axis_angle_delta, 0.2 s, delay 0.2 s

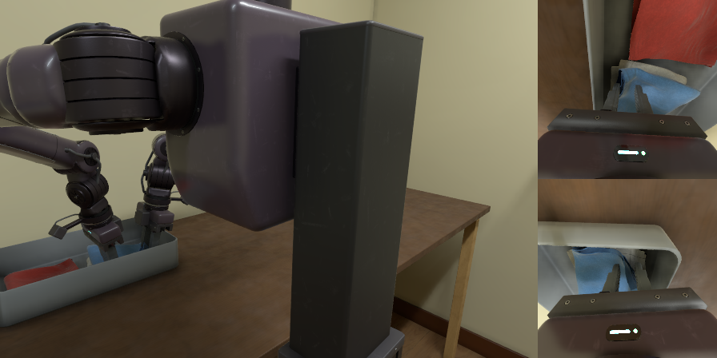R 499 -5 847, 7 21 -97, -100 -5 -8, 26. L 494 93 847, 9 -20 -98, 100 5 8, 26. Base. Camera -333 390 1271, 68 -69 -25, -71 -70 2

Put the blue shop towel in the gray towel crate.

right position: -0.6 0.0 1.4; rotation: -0.01 0.55 -0.83 3.3
left position: -0.3 0.0 1.4; rotation: -0.11 0.54 -0.83 2.7
base: 0.0 0.0 0.0
